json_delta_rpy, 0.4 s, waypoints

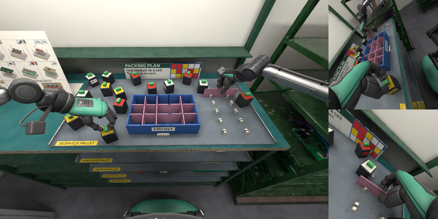R 610 -296 59, 6 -2 -100, 100 0 6, 14, tips 15 32 124, 24 61 125, 6 61 125, -10 41 66, -22 39 59. L 375 208 85, 0 1 -100, -40 92 1, 16, tips 15 -31 125, 23 -63 126, 6 -63 126, -10 -41 66, -21 -39 59. Base. Head -1 43. Camera 125 -1 461, 66 -1 -75, -1 -100 0

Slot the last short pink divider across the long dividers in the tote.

{"right": {"position": {"x": 0.2, "y": -0.1, "z": -1.8}, "rotation": {"roll": 0.0, "pitch": -0.1, "yaw": 0.0}, "grip": 0.01, "thumb": {"thumb_x": 0.1, "thumb_y": 6.4, "thumb_z": 0.0}, "index": {"index_x": 0.0, "index_y": -7.5, "index_z": 0.1}, "middle": {"middle_x": 0.0, "middle_y": -7.7, "middle_z": 0.1}, "ring": {"ring_x": 0.0, "ring_y": 0.2, "ring_z": -0.3}, "little": {"little_x": 0.2, "little_y": 0.0, "little_z": 0.1}}, "left": {"position": {"x": 0.2, "y": -0.2, "z": -1.8}, "rotation": {"roll": 0.0, "pitch": -0.1, "yaw": 0.0}, "grip": 0.00, "thumb": {"thumb_x": 0.1, "thumb_y": -2.8, "thumb_z": -0.8}, "index": {"index_x": 0.1, "index_y": 3.2, "index_z": -0.8}, "middle": {"middle_x": 0.1, "middle_y": 3.5, "middle_z": -0.7}, "ring": {"ring_x": 0.0, "ring_y": -0.1, "ring_z": -0.1}, "little": {"little_x": 0.2, "little_y": 0.7, "little_z": -0.7}}}
